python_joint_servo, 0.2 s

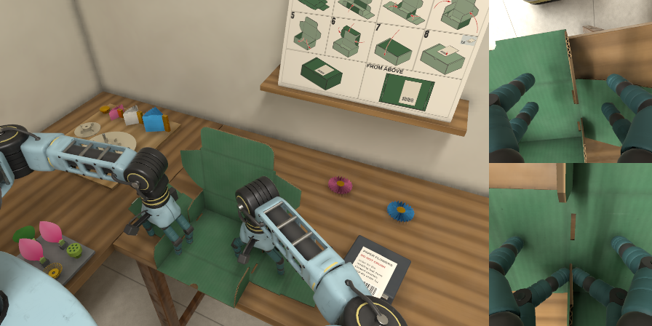R joints 71 41 -78 103 -109 89 149, 481 -144 779, 10 1 -99, -3 100 1, 93, tips 19 -58 132, 19 51 132, -19 7 125, -19 -7 125. L joints 86 33 -90 112 -97 88 160, 408 63 820, 5 -1 -100, 17 99 0, 75, tips 19 46 131, 19 -45 131, -19 -46 131, -19 45 131. Torso joints 573. Base. Camera 24 -354 1509, 66 36 -66, 45 -89 -3
right.servo_j([1.232, 0.721, -1.362, 1.800, -1.903, 1.549, 2.594])
right.gripper.move(0.093)
right.move_thumb(0.019, -0.058, 0.132)
right.move_index(0.019, 0.051, 0.132)
right.move_middle(-0.019, 0.007, 0.125)
right.move_ring(-0.019, -0.007, 0.125)
left.servo_j([1.498, 0.569, -1.564, 1.962, -1.690, 1.542, 2.793])
left.gripper.move(0.075)
left.move_thumb(0.019, 0.046, 0.131)
left.move_index(0.019, -0.045, 0.131)
left.move_middle(-0.019, -0.046, 0.131)
left.move_ring(-0.019, 0.045, 0.131)
torso.move(0.573)
base.move(0.000, 0.000, 0.000)

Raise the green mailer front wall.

right.servo_j([1.215, 0.716, -1.378, 1.789, -1.928, 1.526, 2.594])
right.gripper.move(0.090)
right.move_thumb(0.019, -0.055, 0.133)
right.move_index(0.019, 0.052, 0.133)
right.move_middle(-0.019, -0.006, 0.117)
right.move_ring(-0.019, 0.006, 0.118)
left.servo_j([1.499, 0.563, -1.563, 1.949, -1.686, 1.543, 2.784])
left.move_thumb(0.018, 0.045, 0.131)
left.move_index(0.019, -0.046, 0.130)
left.move_ring(-0.019, 0.046, 0.131)
torso.move(0.572)
